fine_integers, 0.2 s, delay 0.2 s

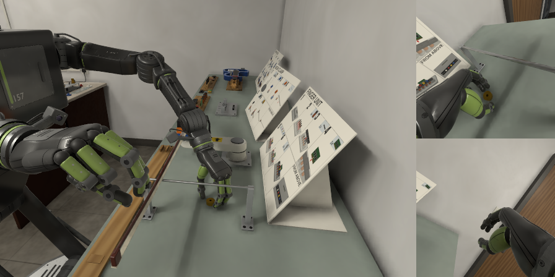R 540 -364 269, 72 -8 -69, 68 -9 72, 20, tips 15 29 124, 23 64 125, 7 65 125, -10 40 66, -22 39 59. L 606 -48 20, -10 -16 -98, -86 50 0, 35, tips 16 -22 124, 24 -72 125, 6 -72 125, -10 -40 64, -22 -40 58. Base. Camera 673 -617 470, -12 90 -42, 99 14 1
53974,-36363,26949,18333,16235,7023,2009,1494,2924,12377,2342,6388,12513,670,6479,12493,-974,4035,6586,-2174,3936,5926,60553,-4838,1951,14804,-25740,1380,3484,1551,-2216,12361,2402,-7189,12507,586,-7210,12514,-986,-3959,6367,-2154,-3953,5780,0,0,0

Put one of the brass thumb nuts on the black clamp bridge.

53959,-36376,26938,18329,16233,7022,2013,1508,2920,12374,2337,6315,12513,669,6484,12490,-974,4035,6597,-2160,3937,5932,60437,-5039,2175,15641,-27164,-83,3753,1555,-2033,12464,2410,-7378,12505,584,-7330,12511,-985,-4056,6568,-2161,-3955,5935,3,7,1
